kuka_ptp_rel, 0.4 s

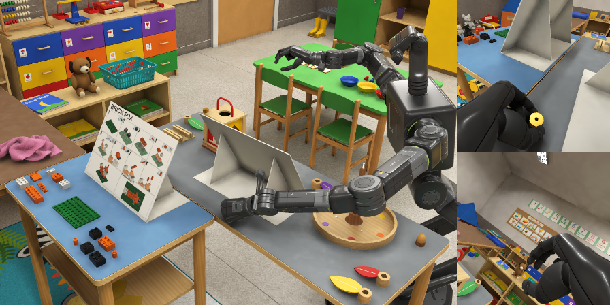R joints 138 85 -110 137 21 -70 79, 514 -374 1071, 73 -22 -64, 61 -19 77, 26, tips 15 26 124, 24 67 126, 6 67 126, -10 41 66, -21 40 60. L joints 88 46 -97 65 123 -23 14, 694 231 756, 6 -67 -74, -100 -9 0, 9, tips 15 -30 124, 15 -63 126, 6 -44 69, -10 -40 61, -21 -40 55. Torso joints 171. Base. Camera 665 1638 1812, 3 -86 -51, -100 -4 2

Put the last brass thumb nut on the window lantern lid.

R: PTP_REL {A1 -0.03, A2 0.02, A3 -0.03, A4 0.02, A5 -0.05, A6 0.01, A7 0.03}
R: GRIP(26.2)
L: PTP_REL {A1 10.19, A2 2.03, A3 -7.50, A4 5.13, A5 -2.47, A6 -0.61, A7 10.03}
L: GRIP(0.0)
L: SET_middle({middle_x 0.1, middle_y -0.2, middle_z -3.1})
L: SET_ring({ring_x 0.1, ring_y -0.5, ring_z -3.1})
L: SET_little({little_x -0.5, little_y 0.1, little_z -2.1})
